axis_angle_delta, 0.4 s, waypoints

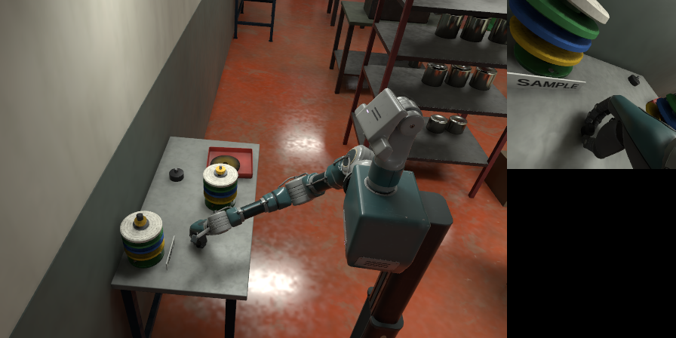R 584 -241 15, 0 -1 -100, 79 -62 1, 16, tips 15 30 124, 24 61 125, 6 60 124, -10 40 64, -21 39 57. Base. Camera 315 764 1246, 6 -78 -63, -99 -13 6

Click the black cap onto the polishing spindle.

position: -0.1 -0.5 3.4; rotation: 0.39 -0.58 -0.72 0.7; gripper: 0.1; thumb: 0.1 1.6 -0.5; index: -0.2 -1.0 -0.3; middle: 0.0 -0.8 -0.3; ring: 0.0 0.0 -0.4; little: 0.1 0.1 -0.3
base: 0.0 0.0 0.0
